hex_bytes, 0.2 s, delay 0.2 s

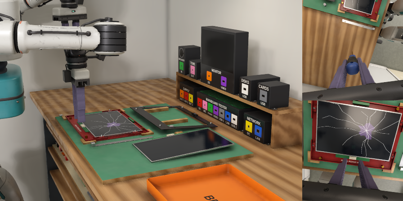R -242 436 1462, 0 100 0, 38 0 -93, 36. L -314 265 1807, 0 100 0, -70 0 -71, 31. Base. Camera 489, 0 25 97, 100 2 0

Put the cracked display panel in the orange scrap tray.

7FF800852800800800B89800800800800800800FF3800800800
